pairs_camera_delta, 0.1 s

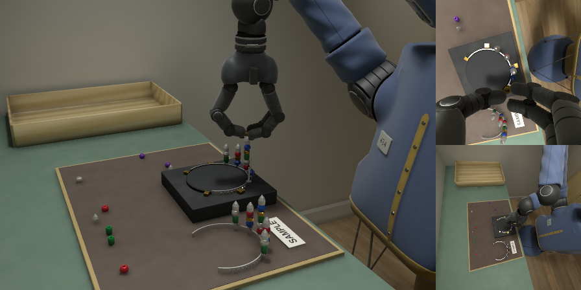R 60 -18 947, -1 93 38, 99 -3 11, 2, tips 0 -15 158, 15 12 160, -15 9 159. Base. Camera 1262, 0 -93 -37

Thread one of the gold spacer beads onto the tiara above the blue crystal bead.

position x=+12 y=+27 z=+7 rotation rx=-0.3 ry=-3.1 rz=-1.8 grip=-2 thumb thumb_x=+0 thumb_y=+2 thumb_z=-1 index index_x=+0 index_y=-2 index_z=-1 middle middle_x=+0 middle_y=+0 middle_z=+0 | base forward=+0 left=+0 turn_left=+0.0
